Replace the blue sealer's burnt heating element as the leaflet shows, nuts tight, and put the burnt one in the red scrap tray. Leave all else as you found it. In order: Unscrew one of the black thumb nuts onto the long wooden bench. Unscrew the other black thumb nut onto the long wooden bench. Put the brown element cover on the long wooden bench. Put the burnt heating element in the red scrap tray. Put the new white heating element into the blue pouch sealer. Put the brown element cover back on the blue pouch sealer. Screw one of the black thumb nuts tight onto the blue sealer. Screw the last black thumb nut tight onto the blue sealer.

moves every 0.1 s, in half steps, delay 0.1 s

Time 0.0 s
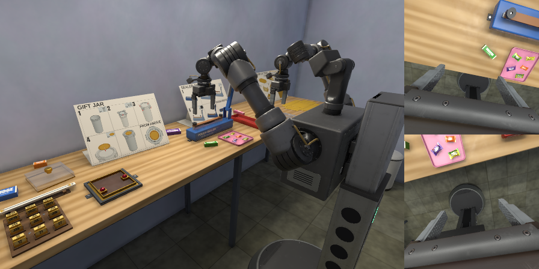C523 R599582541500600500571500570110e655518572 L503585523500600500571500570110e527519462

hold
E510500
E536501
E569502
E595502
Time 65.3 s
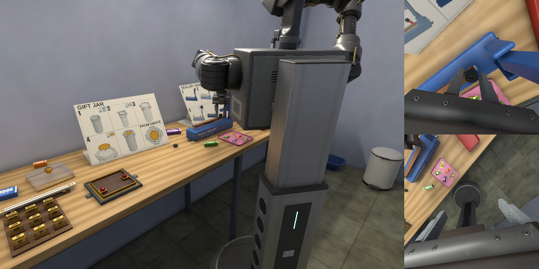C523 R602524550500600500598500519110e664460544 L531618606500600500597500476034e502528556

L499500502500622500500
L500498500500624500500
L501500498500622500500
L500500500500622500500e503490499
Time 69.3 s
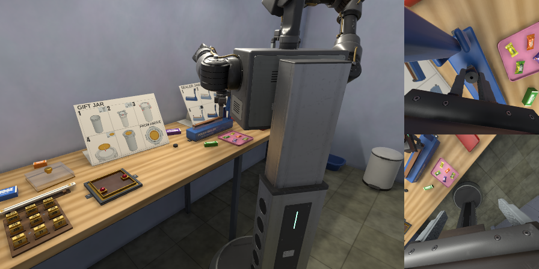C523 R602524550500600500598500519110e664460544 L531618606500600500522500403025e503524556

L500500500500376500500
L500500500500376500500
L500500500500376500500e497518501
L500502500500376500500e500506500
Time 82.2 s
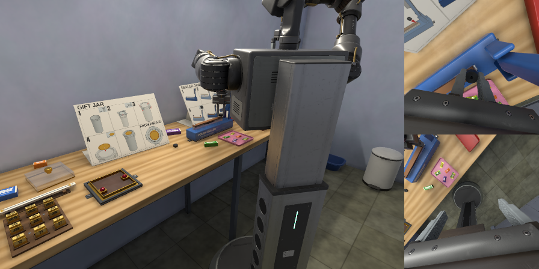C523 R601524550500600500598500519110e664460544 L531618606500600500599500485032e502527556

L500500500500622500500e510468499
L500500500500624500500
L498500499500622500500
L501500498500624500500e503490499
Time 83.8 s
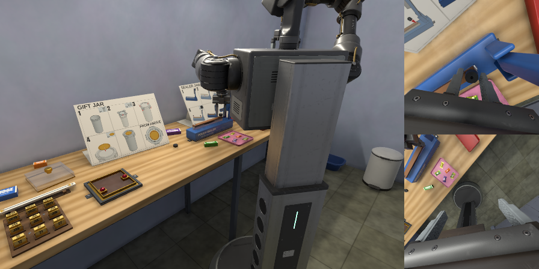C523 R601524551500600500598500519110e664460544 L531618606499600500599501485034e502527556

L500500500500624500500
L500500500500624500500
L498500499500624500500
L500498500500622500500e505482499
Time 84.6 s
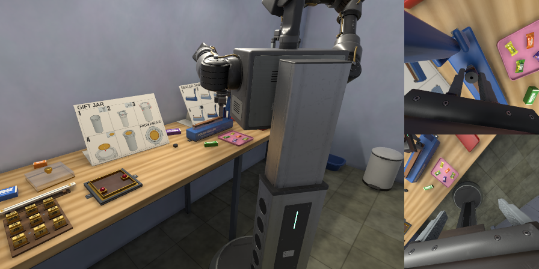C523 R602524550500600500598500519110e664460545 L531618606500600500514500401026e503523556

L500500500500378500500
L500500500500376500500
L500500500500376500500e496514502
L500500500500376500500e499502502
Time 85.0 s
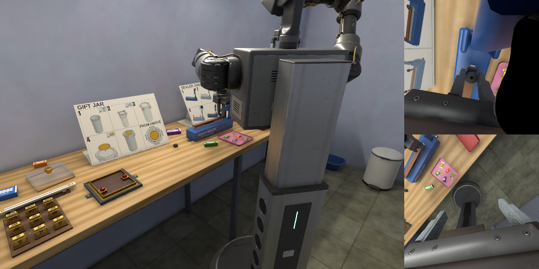C523 R601524551500600500598500519110e664460544 L531617606500600500582500443026e502529556

L500500500500392500510
L500500500500470500508e503494499
L500500500500558500500
L500500500500610500500
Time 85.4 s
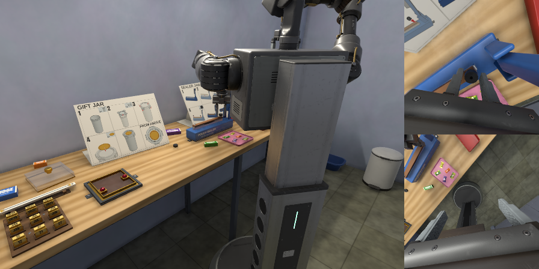C523 R601524551500600500598500519110e664460544 L531618606500600500599500485035e502527556

L501500498500622500500
L500498500500622500500e505468499
L498500499500622500500
L498500499500624500500e505482499
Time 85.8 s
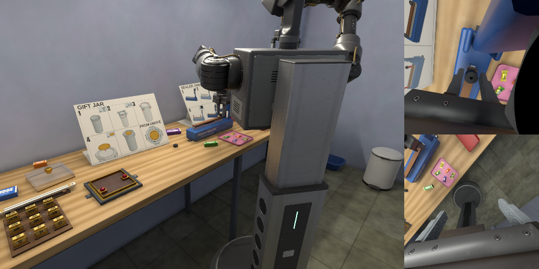C523 R602525551500600500598500519110e664460544 L531618606500600500556500417034e504522556

L500500500500608500466e500498500
L500498500500530500500
L500500500500442500500
L500500500500390500500
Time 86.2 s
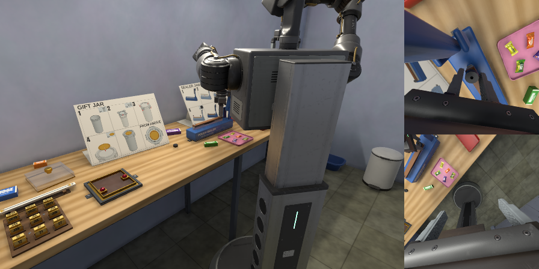C523 R602524551500600500598500519110e664460544 L531618606500600500515500401026e503523556

L500500500500384500500
L500500500500406500500
L500500500500436500500
L500498500500466500500
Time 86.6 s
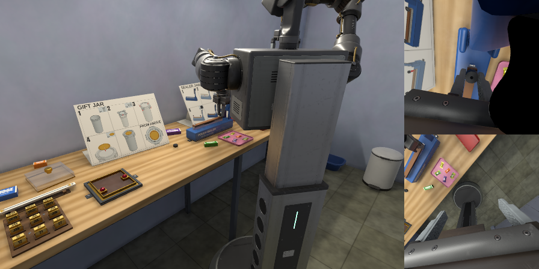C523 R601524551500600500598500519110e664460544 L531617606500600500575500433025e502528556

L500496500
L500494500
hold
hold
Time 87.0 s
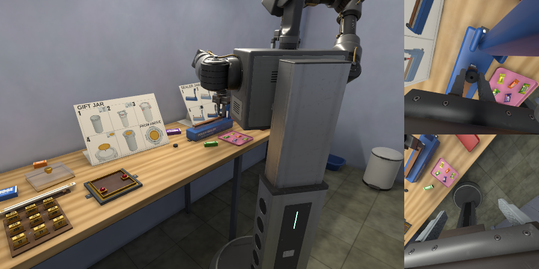C523 R601525551500600500598500519110e664460544 L531617606500600499581500441025e502528556

L500496500502500501510
L500498500502508501509
L500498500500546500500e502482501
L500500500500590500500
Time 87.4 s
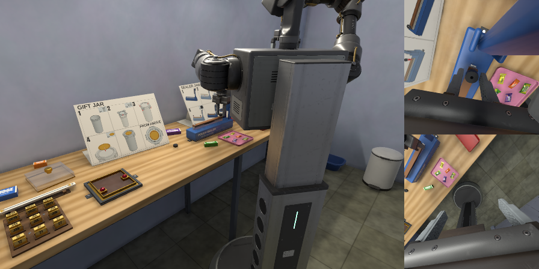C523 R601524551500600500598500519110e664460544 L531617606500600500574500433034e502527556

L500500500500616500500
L500500500500616500500
L499500497500594500500
L499500497500558500466
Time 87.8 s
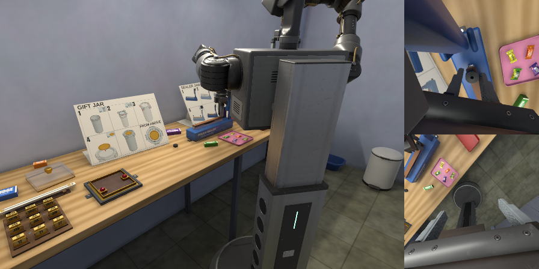C523 R602525551500600500598500519110e664460544 L531617606500600500509500400034e503522556

L500500500500488500500
L502500501500422500500e502514501
L500500500500386500500
L500500500500378500500
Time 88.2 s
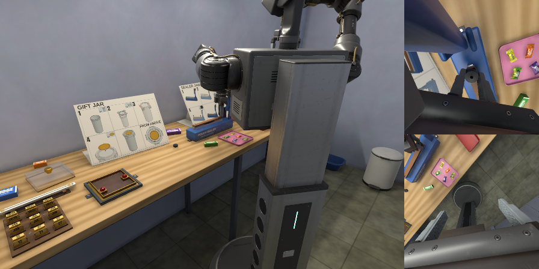C523 R601524550500600500598500519110e664460544 L531617606500600500543500410026e503524556

L500500500500376500500
L500500500500376500500e497516501
L500500500500378500500e496508502
L500500500502394501510e496500502
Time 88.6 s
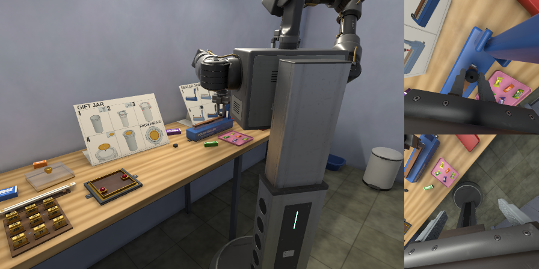C523 R601525550500600500598500519110e664460544 L531617606500600500596500471026e502528556

L500500500500470500508
L500500500500556500500
L500500500500608500500e503472499
L500500500500622500500
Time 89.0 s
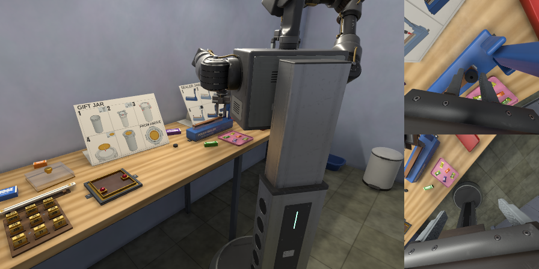C523 R601525551500600500598500519110e664460544 L531617606499600500590500457034e502526556

L500498500500624500500
L500498500500622500500
L500500500500624500500e503486499
L500500500500608500466
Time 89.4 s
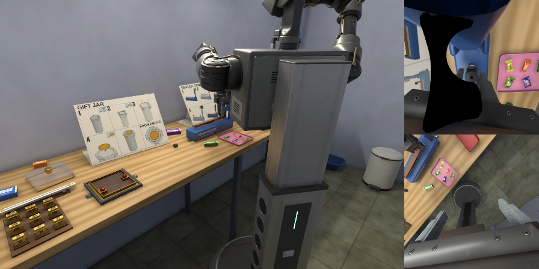C523 R602524550500600500598500519110e664460544 L531617606500600500528500404034e504521556

L500500500500530500500
L500500500500444500500
L500500500500392500500
L500500500500378500500
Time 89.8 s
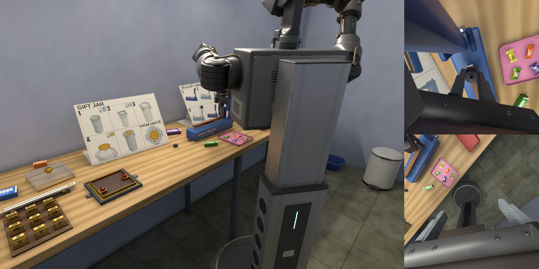C523 R602524550500600500598500519110e664460544 L531617606500600500542500409025e503523556

L500500500500376500500
L500500500500384500500
L500500500500418500500
L500500500500456500500e499502502
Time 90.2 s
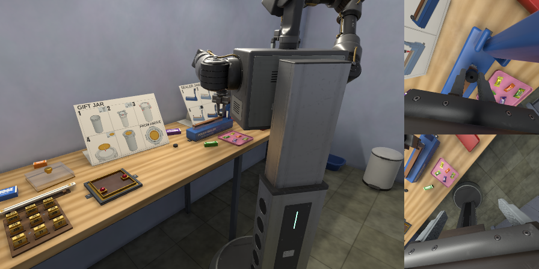C523 R602524550500600500598500519110e664460544 L531617606500600500593500462025e502529556

L500498500500484500500
L500494500e499484502
Le500488500
hold
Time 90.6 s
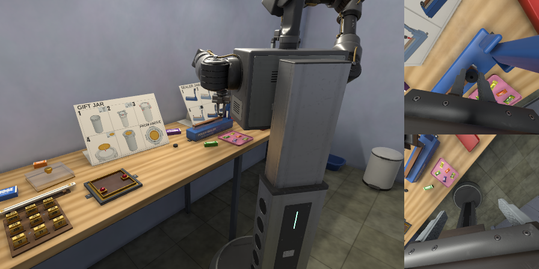C523 R602524551500600500598500519110e664460544 L531616606500600500595500469025e502527556

hold
hold
L500482500
L497464498
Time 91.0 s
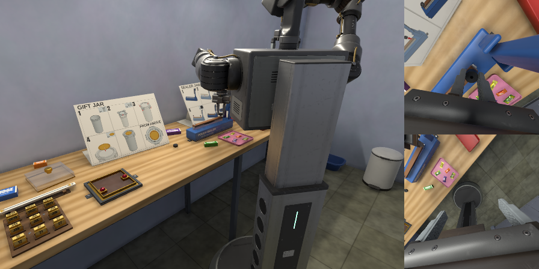C523 R602525551500600500598500519110e664460544 L531616606500600500595500469025e502526556

L487448487501504498500
L473446472500508500500e450442486
L447462449500512500500e420442477
L428484430500516500500
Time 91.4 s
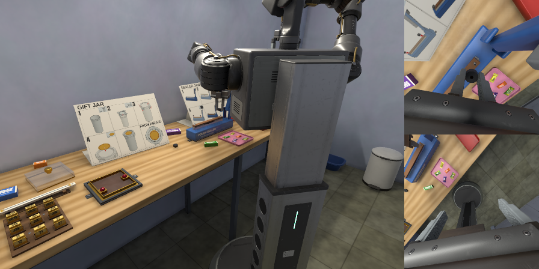C523 R602524551500600500598500519110e664460544 L526606601499600501593501464025e493517553

L418498420498518499500
L414500417498520499500
L416500419498520499500
L416498419498520499500
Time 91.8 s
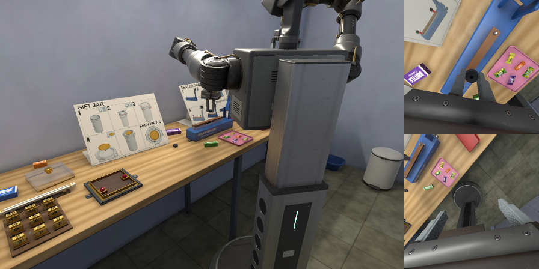C523 R601525551500600500598500519110e664460544 L509606585500600501588500453025e470514545

L417498417499520502500e406486438
L416500418499520502500e411488434
L414500417498520499500e414494429
L414502417498520499500e417500424
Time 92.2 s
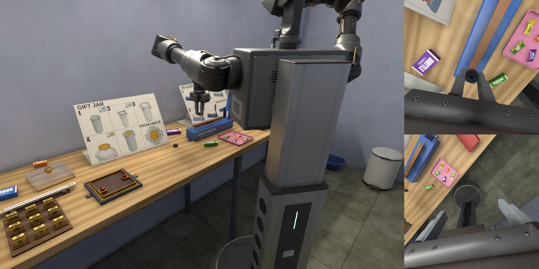C523 R602524550500600500598500519110e664460544 L492606569500600501581500441025e451512532

L416502419500520500500e423498418
L420510421499518502500
L429536431499516502500
L445566448500512500500
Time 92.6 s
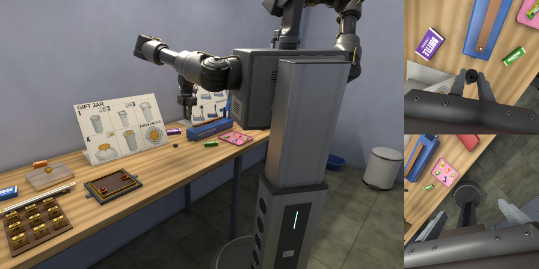C523 R601524550500600500598500519110e664460544 L477609554500600501573501431025e437514516

L468592469
L487600490500502500500
L498594499
L502580501
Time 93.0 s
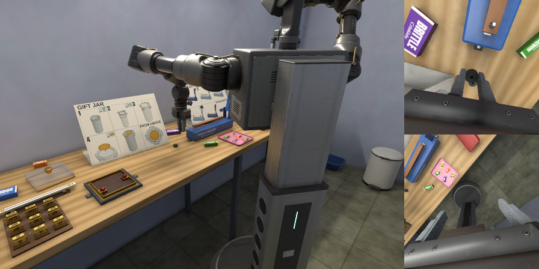C523 R601524551500600500598500519110e664460544 L472627551500600500570500429025e434526515

L502558501
L500542500
L500528500
L500522500
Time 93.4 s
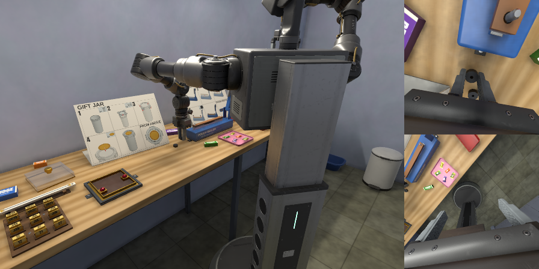C523 R601524550500600500598500519110e664460544 L472637551500600500570500429025e435532517

L500518500
L500516500
L500510500
hold
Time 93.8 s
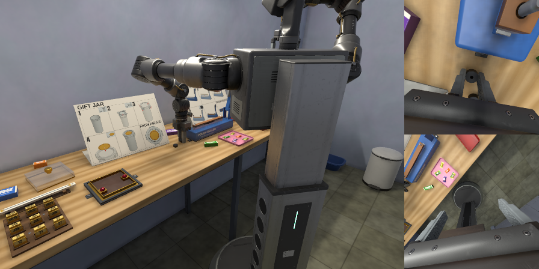C523 R601525551500600500598500519110e664460544 L472640551500600500571500429025e436535517

hold
hold
L501500498500500500514
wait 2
L500500500
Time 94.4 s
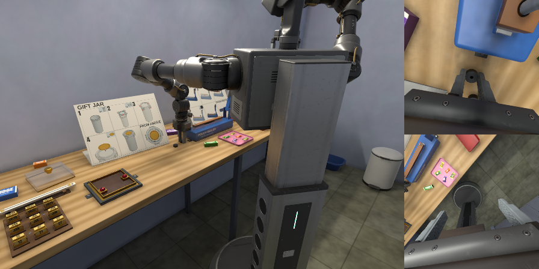C523 R601524551500600500598500519110e664460544 L472640550500600500571500429037e435535517

hold
hold
L500490500
L500474500
L500454500
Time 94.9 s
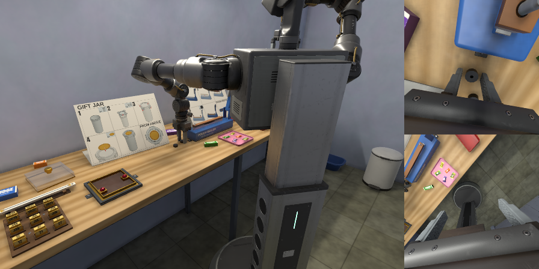C523 R601525551500600500598500519110e664460544 L472638551500600500570500429039e435534517

L500436500
L501418498e492446486
L502402501e493434484
L508396507e501434491
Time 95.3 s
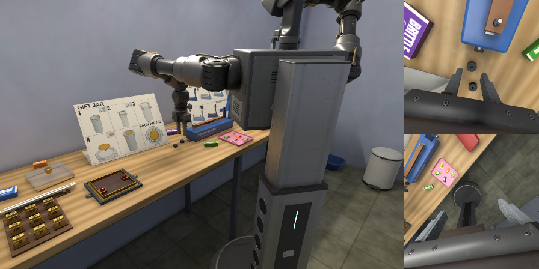C523 R601525551500600500598500519110e664461544 L472623550500600501570501429039e434524514

L519396519e513438506
L541418537497500501503e530448532
L563448557e551464562
L578476568e567480578
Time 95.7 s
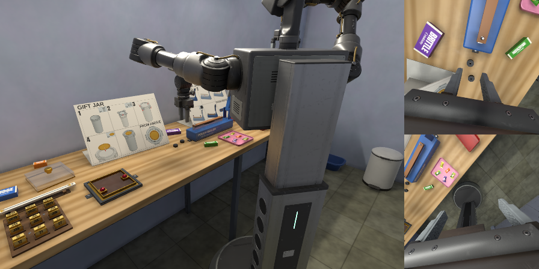C523 R601524550500600500598500519110e664460544 L479606557500600500571500429042e439514519

L580492572500500500500e570492578
L573498565e567494567
L563498555e560498555
L548498541
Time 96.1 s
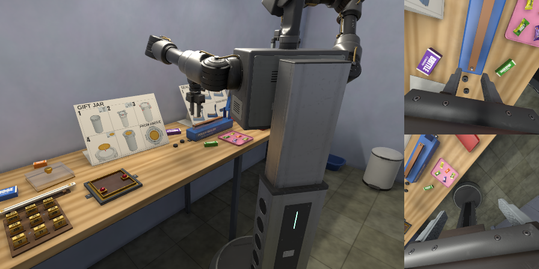C523 R602525551500600500598500519110e664460544 L494606570500600500571500429042e452512533

L535498531
L521500520
hold
L502500504
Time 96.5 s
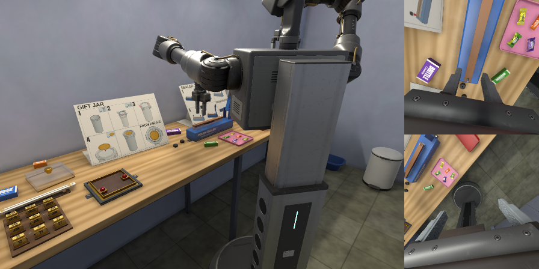C523 R602525551500600500598500519110e664460544 L499605574500600500571500429042e457513537

hold
hold
L501516498
L499534497500500500496
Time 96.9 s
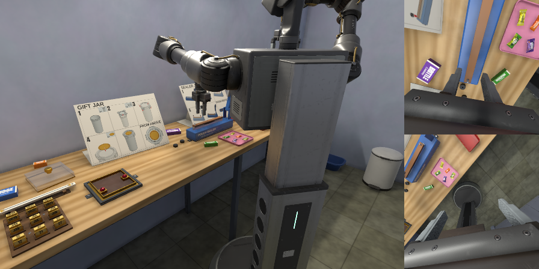C523 R602524550500600500598500519110e664460544 L499606574500600500571500429042e457513537

L498548496
L498548499
L498544499
L500536500
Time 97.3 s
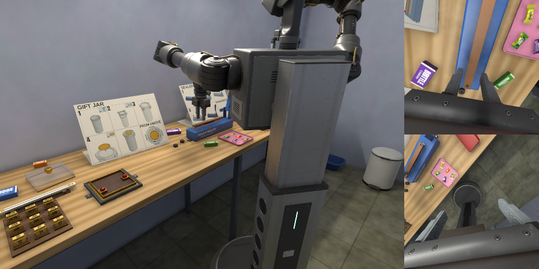C523 R601524551500600500598500519110e664460544 L499615574500600500571500429038e457520538

L500530500
L501526498
L500518500
hold
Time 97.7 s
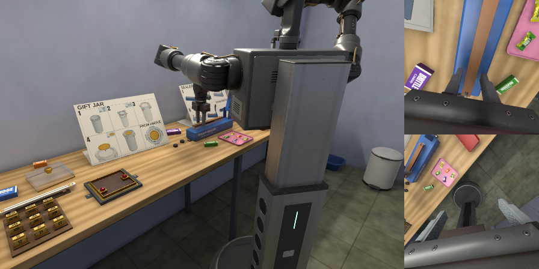C523 R602524551500600500598500519110e664460544 L499621574500600500571500429038e458523539

hold
L500498500500502500462
hold
L500498500500500500500
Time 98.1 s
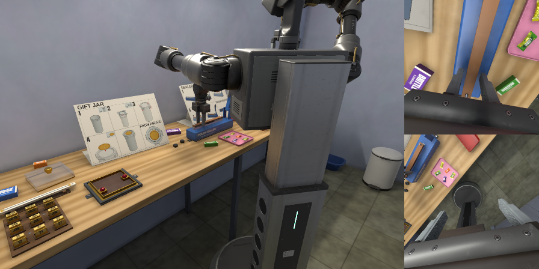C523 R602524550500600500598500519110e664460544 L499621574500600500570500428022e458523539

hold
hold
L501500498
hold
hold
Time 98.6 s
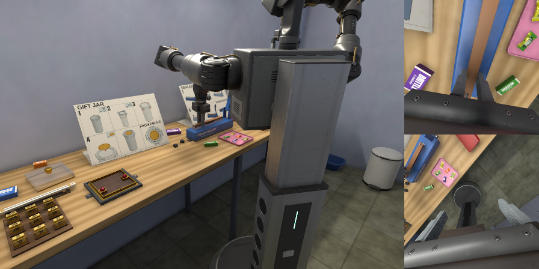C523 R601524551500600500598500519110e664460544 L499621574500600500570500429021e458523539

L500500500
hold
L500492500
L500480500e501480498
L500470500
L500466500
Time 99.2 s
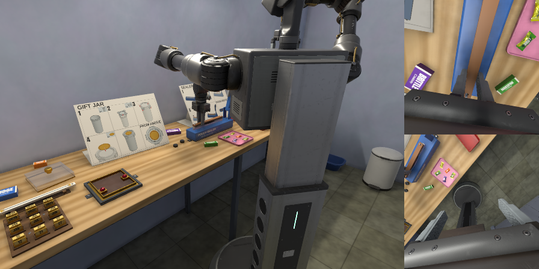C523 R601525551500600500598500519110e664460544 L499619574500600500570500429021e458521538

L501464498
L500460500
L494462491
L483464473
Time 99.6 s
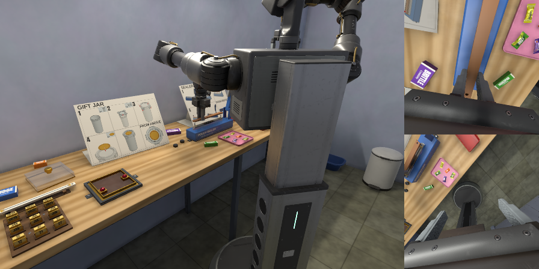C523 R601524551500600500598500519110e664460544 L499611574500600500570500429021e457516537

L470478449
L456496426
L445512410e432506438
L442518404e430508430
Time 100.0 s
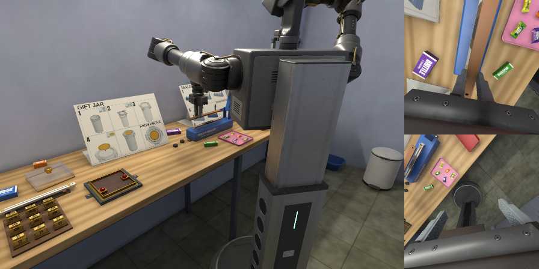C523 R602525551500600500598500519110e664460544 L492608563500600500570501429021e446515528

L441520401e434512424
L441522401e435518418
L443520402
L443520402
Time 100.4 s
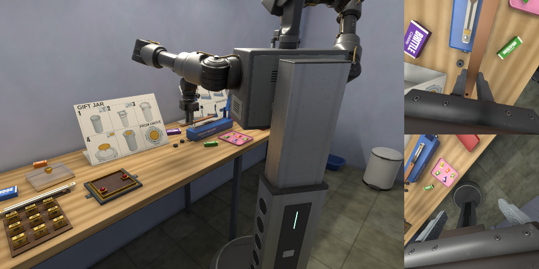C523 R601524551500600500598500519110e664460545 L480612544500600500570500429021e433518512

L441520401
L441520401
L441520401
L441520401
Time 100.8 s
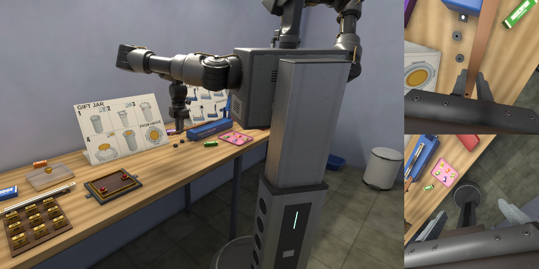C523 R601524551500600500598500519110e664460545 L468616525500600500570500429021e422524490

L446532408
L453550420
L466564444
L481570470
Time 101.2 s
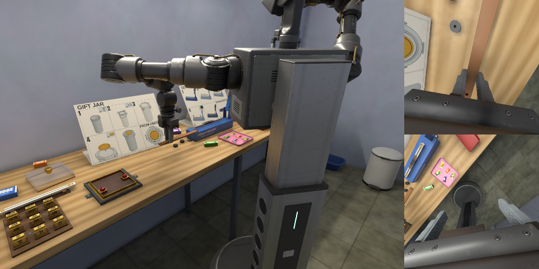C523 R601524550500600500598500519110e664460545 L458624507500600500570500429021e418531469

L494564491e501530498
L500552500e501530505
L500536500e503520507
L501524498
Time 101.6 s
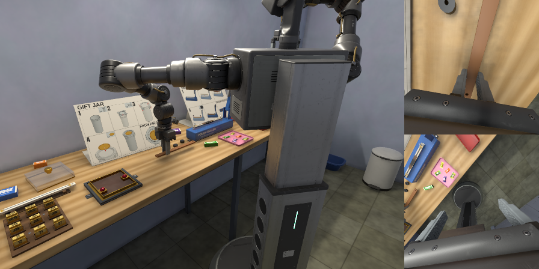C523 R601525551500600500598500519110e664460544 L456636505500600500570500429021e418536470

L500520500
L502518501
L502514501
hold
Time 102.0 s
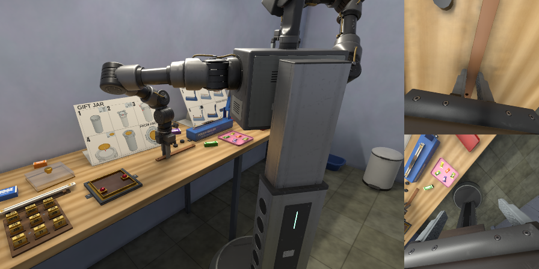C523 R601524550500600500598500519110e664460544 L456640505500600500570500429021e418537471

hold
hold
L500502500500500500514
L500502500
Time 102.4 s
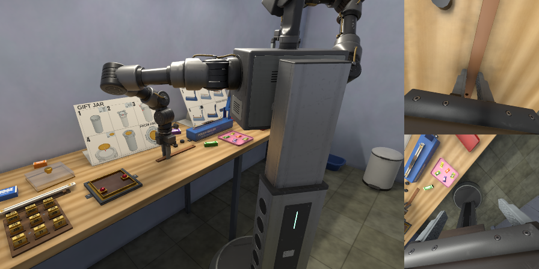C523 R601524550500600500598500519110e664460544 L456641505500600500570500429021e418537471

hold
hold
L501492498
L501474498
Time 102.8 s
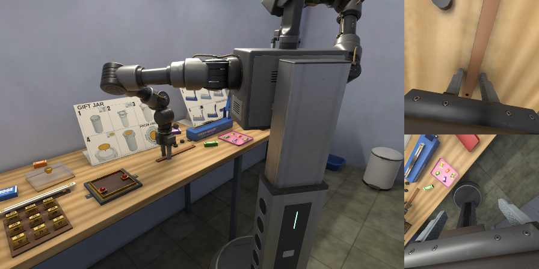C523 R601525551500600500598500519110e664460544 L456641505500600500570500429035e418537471

L500452500
L501436503
L509424512
L522418530
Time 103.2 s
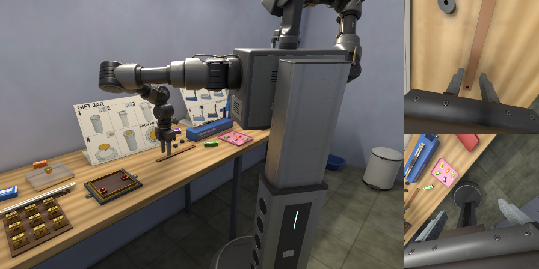C523 R601524550500600500598500519110e664460544 L457631505500600500570500429035e418534468

L536428552
L552452576
L563472590497500501503e528470639
L567482594e537468639
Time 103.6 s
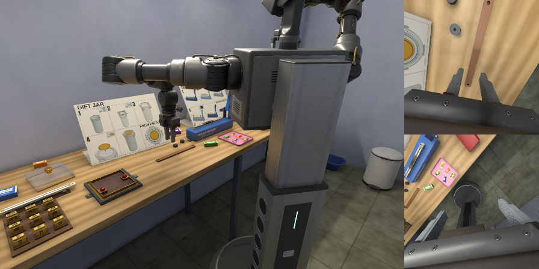C523 R601524550500600500598500519110e664460544 L464619516500600500570500429035e421529486

L565484593500500500500e545470626
L566486592e550476615
L566484592e555480606
L566484592e561480600
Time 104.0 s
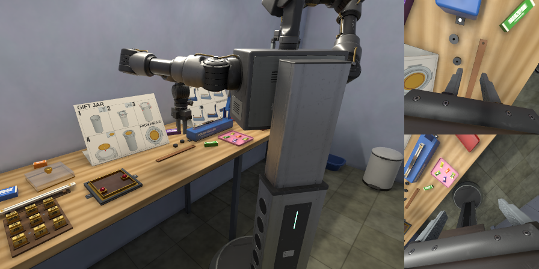C523 R601524551500600500598500519110e664460544 L477616535500600500570500429038e431524510

L566486592e561482591
L566486592501500498503e567482583
L566488592e570482578
L565484593e575482574
